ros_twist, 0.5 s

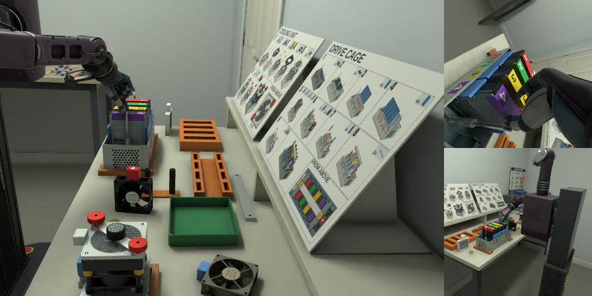R 383 -148 165, 43 1 -90, -1 100 0, 19, tips 12 17 104, 12 61 105, 6 37 61, -8 34 54, -18 33 48. Base. Camera 523 -1162 458, 12 92 -37, 99 -11 6

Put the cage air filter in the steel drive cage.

twist: {linear: {x: 0.043, y: 0.104, z: 0.118}, angular: {x: 0.00, y: 0.08, z: 0.08}}
gripper: {position: 0.025}
thumb: {thumb_x: 0.000, thumb_y: -0.007, thumb_z: 0.000}
index: {index_x: 0.000, index_y: 0.011, index_z: 0.000}
middle: {middle_x: 0.000, middle_y: 0.000, middle_z: 0.000}
ring: {ring_x: 0.000, ring_y: 0.000, ring_z: 0.003}
little: {little_x: 0.001, little_y: 0.000, little_z: 0.002}
cmd_vel: {linear: {x: 0.000, y: 0.000}, angular: {z: 0.000}}
